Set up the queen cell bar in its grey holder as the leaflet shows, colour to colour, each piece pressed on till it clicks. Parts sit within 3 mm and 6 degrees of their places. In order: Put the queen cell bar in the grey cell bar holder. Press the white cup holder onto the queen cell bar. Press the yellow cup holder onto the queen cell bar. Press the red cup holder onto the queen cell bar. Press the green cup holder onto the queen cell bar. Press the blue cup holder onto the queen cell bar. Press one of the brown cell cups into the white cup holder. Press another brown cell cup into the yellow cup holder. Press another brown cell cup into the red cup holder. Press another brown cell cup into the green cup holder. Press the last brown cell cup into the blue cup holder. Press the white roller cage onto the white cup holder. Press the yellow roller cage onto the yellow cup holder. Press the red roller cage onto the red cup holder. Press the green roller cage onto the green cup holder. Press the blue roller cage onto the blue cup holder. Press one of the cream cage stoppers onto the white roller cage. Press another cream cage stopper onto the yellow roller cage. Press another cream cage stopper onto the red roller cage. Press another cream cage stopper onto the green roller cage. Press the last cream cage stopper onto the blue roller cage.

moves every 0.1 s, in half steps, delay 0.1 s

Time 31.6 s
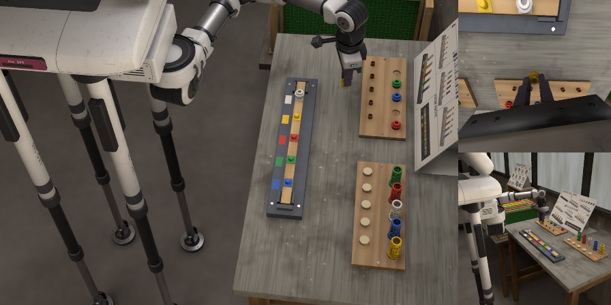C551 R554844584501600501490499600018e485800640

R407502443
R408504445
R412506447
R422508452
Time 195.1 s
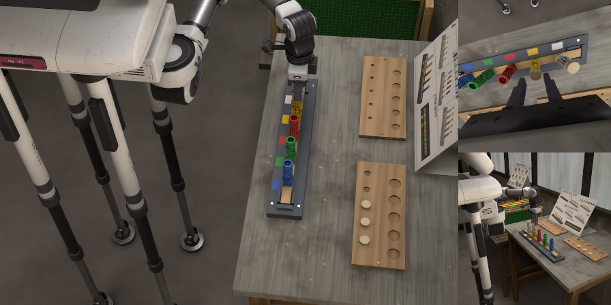C551 R522833565500600500515500599036e476788641

R546490416
R550494408
R551496407
R551500407
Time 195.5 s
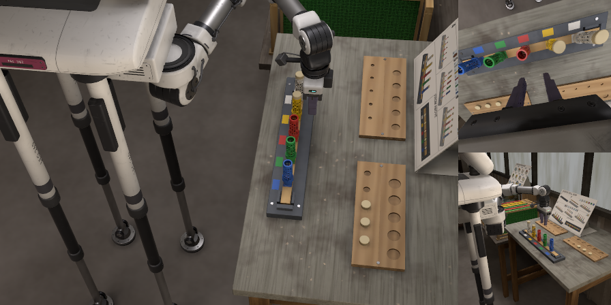C551 R531830548500600501516499599036e493781629

R550500408
R550502408
R550502408
R551504407
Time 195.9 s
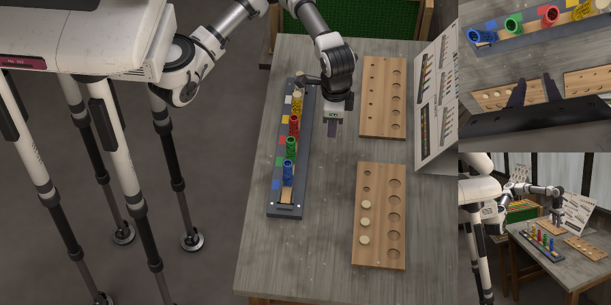C551 R543830526500600501516499599036e512779607

R551508409
R549522411
R547536415
R542556424
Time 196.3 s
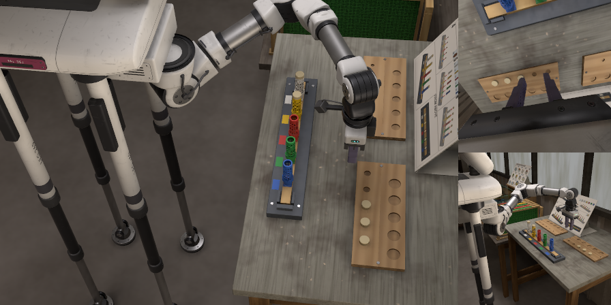C551 R552832509500600500515500599036e520780593

R533572438
R524584459
R516584475e516536478
R509566488
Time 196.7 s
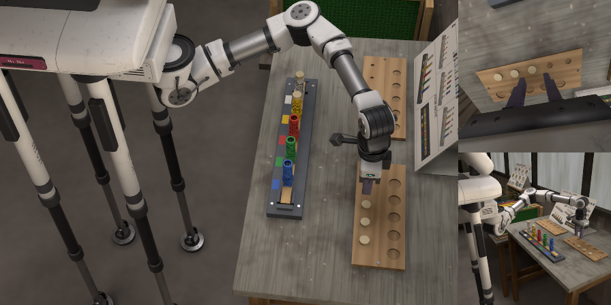C551 R559845495500600500515500599036e527787580

R502542496
R500522500
R500510500
R500504500
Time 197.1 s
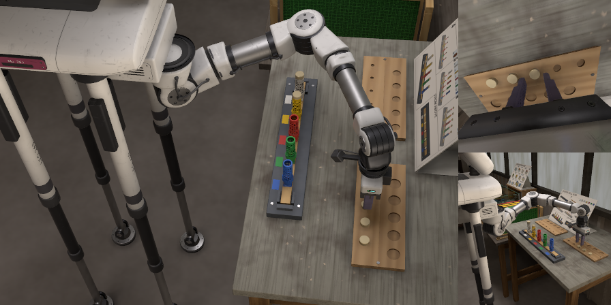C551 R560856494500600500516500599036e529792578

hold
hold
hold
hold
R500510500
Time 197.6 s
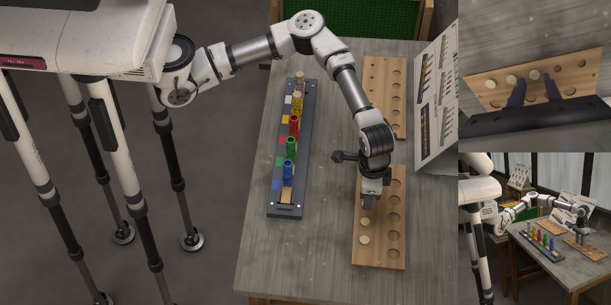C551 R560856494500600500515500599036e529792578

R498520501
R498522501
R500518500
R500514500
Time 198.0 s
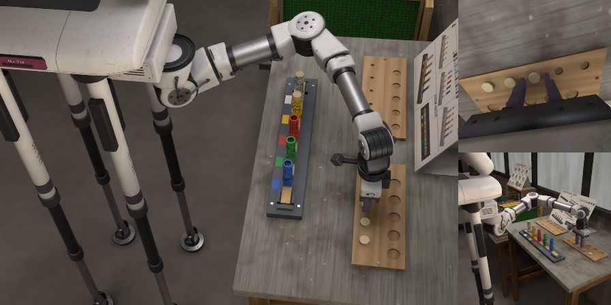C551 R560860494500600500515500599036e529793578

R500510500
hold
hold
R500500500500500500477
hold
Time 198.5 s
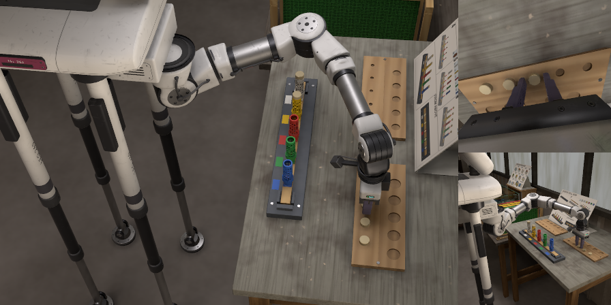C551 R560861494500600500515500599036e529794578

hold
hold
hold
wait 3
R500482500
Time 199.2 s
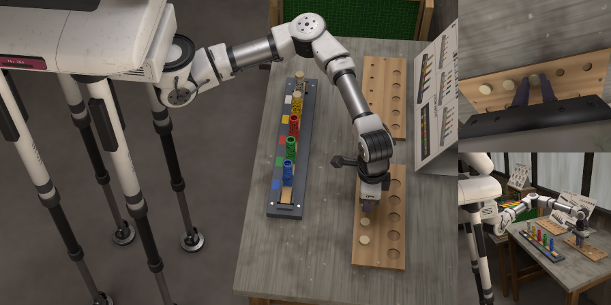C551 R560861494500600500515500599023e529794578

R500462500
R497434505
R491412512
R483400524
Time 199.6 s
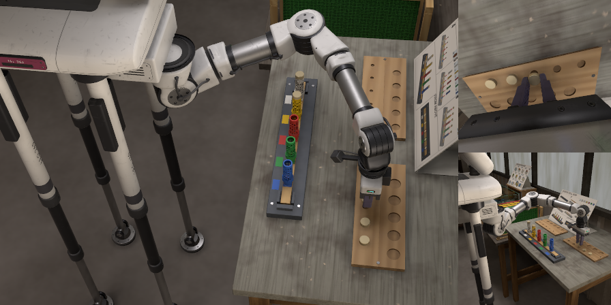C551 R559851494500600500515500599023e527788580

R474402538
R460418556
R449434571
R439456581e465500586
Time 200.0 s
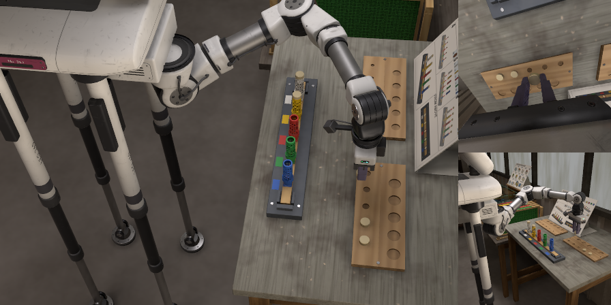C551 R554834502501600500516500599023e523781587

R435474586e463516590
R433490590
R432496591
R430500593
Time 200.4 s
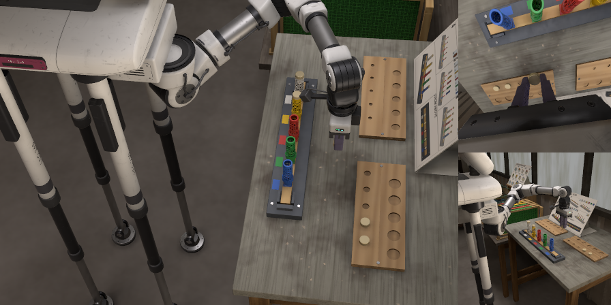C551 R541828520501600500516500599023e514781605

R433504593
R437508588e421506584
R440510580e420502573
R454512559
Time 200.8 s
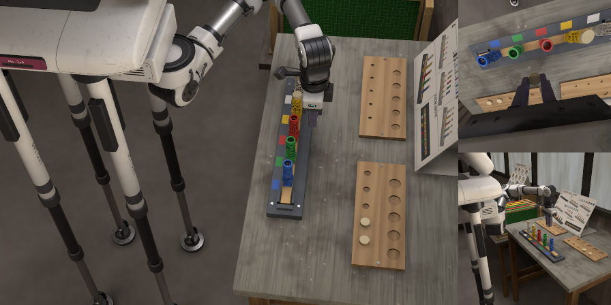C551 R526828541501600500516500599023e496782628

R473514537
R488510517
R495506507
R497502502
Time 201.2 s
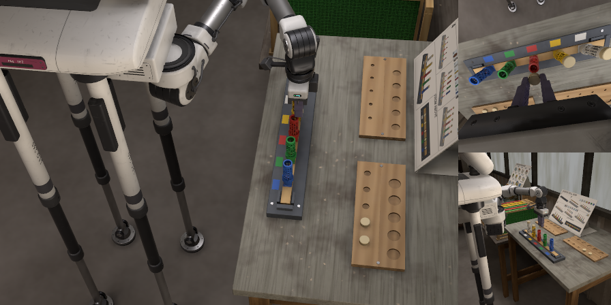C551 R521830548500600500516500599023e491784632

hold
hold
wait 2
R496504501
R488508501
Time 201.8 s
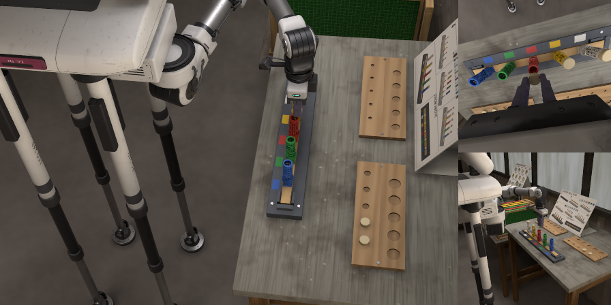C551 R520831548500600500516500599023e491785632

R488510501
R491512502
R496514501
R500514500
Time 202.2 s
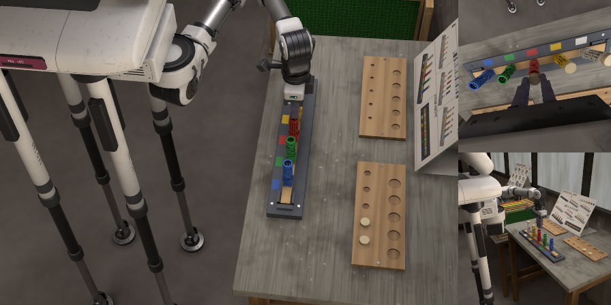C551 R518833548500600501515499599023e490786633

R500514500
R500514500
R500514500
R499512498
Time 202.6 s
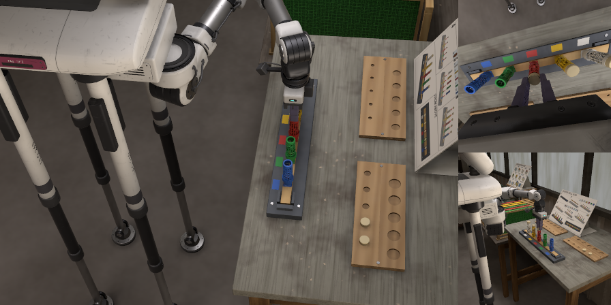C551 R518836549500600500515499599023e490787634

R499514498
R500520500
hold
hold
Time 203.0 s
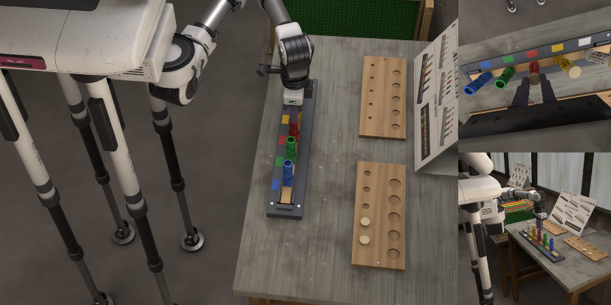C551 R518836548500600500515500599023e490787634

hold
R500508500
R500500500
R500496500
R500492500
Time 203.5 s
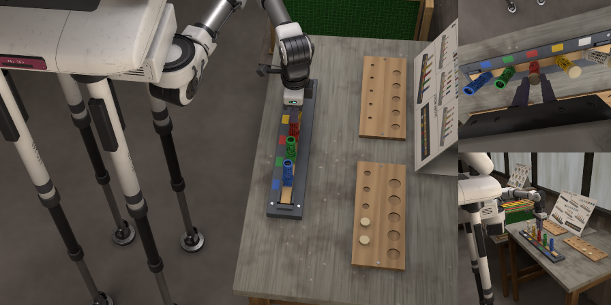C551 R518836548500600500515500599023e490787633

hold
hold
hold
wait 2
R500504500
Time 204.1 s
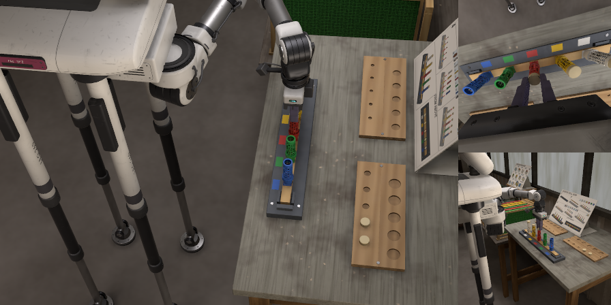C551 R518836548500600500515500599023e490787633

R500506500500500500513
R500506500
hold
hold
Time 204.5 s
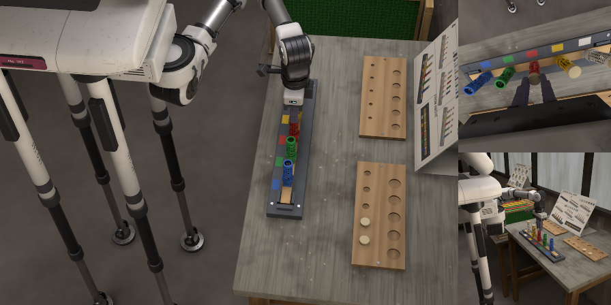C551 R518836548500600500515500599023e490787633

hold
hold
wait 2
R502486499
R507474492
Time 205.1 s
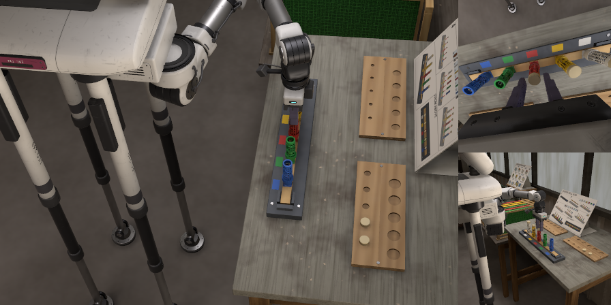C551 R518837548500600500515500599036e490787633

R519472470
R534478446
R546484423e567468433
R552490411e571470422
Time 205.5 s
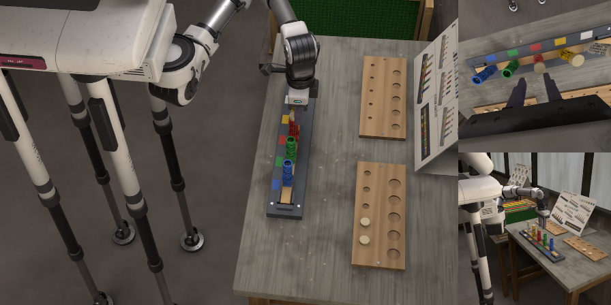C551 R522831542500600500515500599036e496784628

R556494406
R557498404
R559500403
R559502403
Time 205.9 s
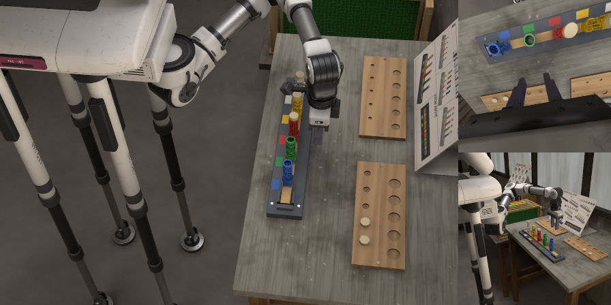C551 R533830523500600501516499599036e511779610

R559504403
R557506404
R556518406
R555532408
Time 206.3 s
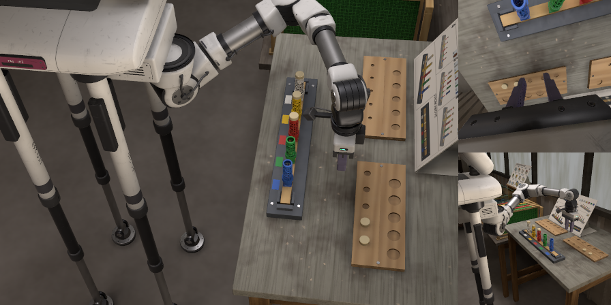C551 R545830503499600501515500599036e522779589

R551552419
R543570431
R530586451
R519590470
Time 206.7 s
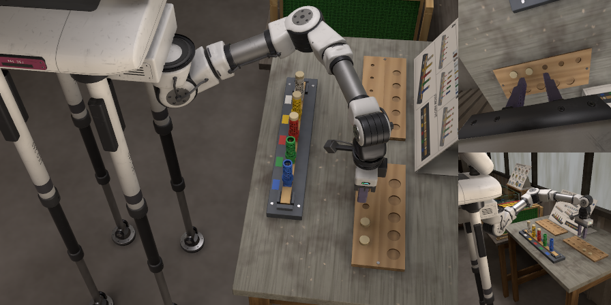C551 R555840485499600500515500599036e528785571

R510572487
R503548495
R502524499
R500512500
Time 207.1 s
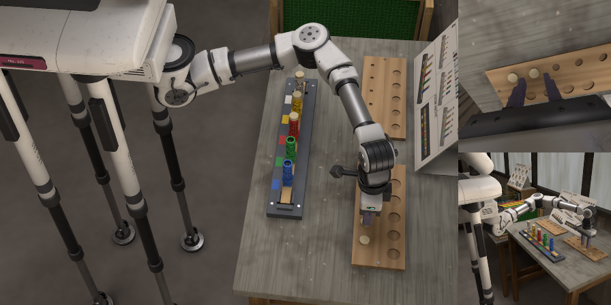C551 R558855481500600500515500599036e531794567

hold
hold
hold
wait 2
R500510500
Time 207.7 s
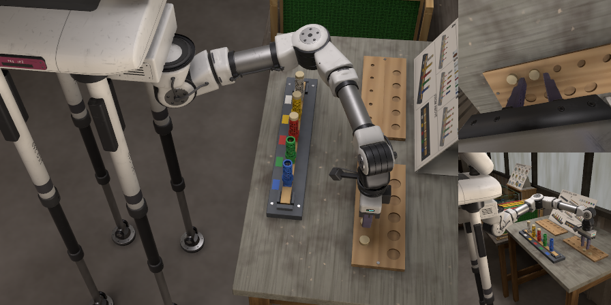C551 R558856481500600500515500599036e531794567

R500520500
R500524500
R499518498
R499514498
